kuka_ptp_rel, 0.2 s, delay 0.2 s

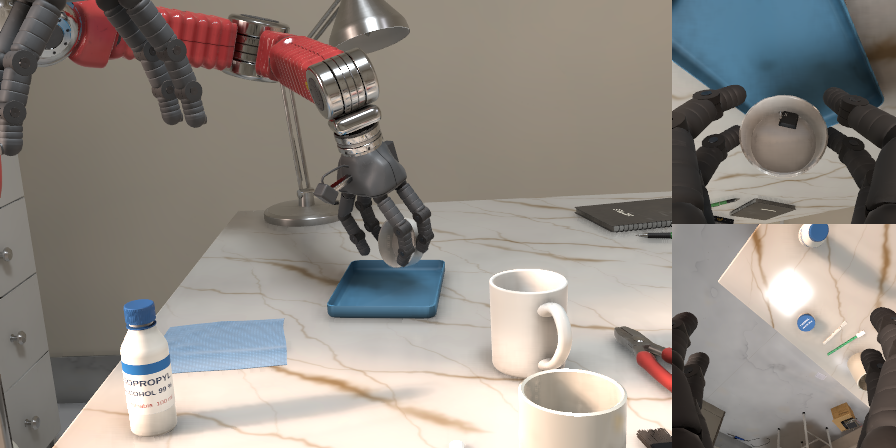R joints 111 -2 -89 63 104 -97 -24, 537 86 308, 0 0 -100, 0 100 0, 126, tips 18 -74 147, 18 74 147, -18 74 147, -18 -74 147. L joints -23 79 17 116 -120 91 -158, 352 569 68, 0 30 -95, -100 1 1, 58, tips 18 37 146, 18 -37 146, -18 -39 147, -18 39 147. Torso joints 391. Camera 1124 -183 372, -74 63 -24, 66 75 -6

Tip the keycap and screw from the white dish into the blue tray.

R: PTP_REL {A1 0.09, A2 0.00, A3 0.06, A4 -0.17, A5 0.04, A6 -0.10, A7 -0.14}
L: PTP_REL {A1 9.45, A2 -4.72, A3 -8.19, A4 1.23, A5 -7.35, A6 6.05, A7 -0.06}
L: GRIP(57.9)
L: SET_ring({ring_x 0.0, ring_y -1.0, ring_z -0.5})
SET_torso({t1 -1.2})
